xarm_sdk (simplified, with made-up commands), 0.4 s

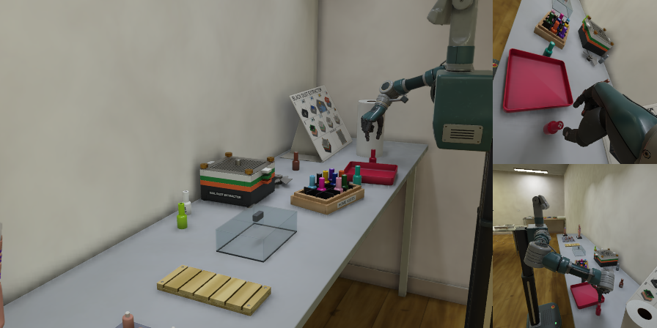R 344 -555 1024, 0 0 -100, 62 79 0, 27, tips 15 18 124, 15 76 126, 6 43 74, -10 40 66, -21 40 60. Base. Camera 124 1592 1488, 34 -90 -27, -94 -35 -2
arm.set_servo_cartesian([344.4, -555.3, 1024.0, 179.9, 0.0, 142.0])
arm.set_gripper_position(241)
arm.move_thumb(15.1, 17.7, 124.4)
arm.move_index(14.7, 76.4, 125.9)
arm.move_middle(6.5, 43.5, 73.7)
arm.move_ring(-9.6, 40.2, 66.1)
arm.move_little(-21.0, 39.5, 59.6)
base.move(0.0, 0.0, 0.0)

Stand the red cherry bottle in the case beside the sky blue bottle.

arm.set_servo_cartesian([343.4, -561.5, 1002.7, 180.1, 0.5, 141.5])
arm.move_thumb(15.1, 18.0, 124.4)
arm.move_index(14.7, 76.4, 125.8)
arm.move_middle(6.5, 43.5, 73.9)
arm.move_little(-20.8, 39.5, 59.7)
base.move(0.0, -0.1, 0.0)
